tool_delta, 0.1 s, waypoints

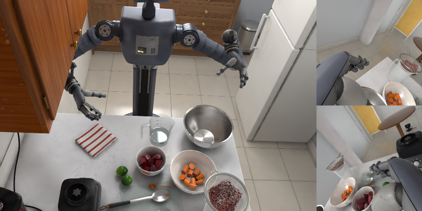R -181 934 852, 94 34 -6, -5 -2 -100, 96, tips 15 -12 123, 21 106 124, 4 106 125, -13 107 122, -28 104 102. L 403 856 988, -47 52 -71, -85 -7 51, 96, tips 15 12 123, 21 -106 124, 4 -106 125, -13 -107 122, -28 -104 102. Camera 1235, 6 73 68, 100 -8 0

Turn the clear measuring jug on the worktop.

R470499511500500500500 L473498517500500500500
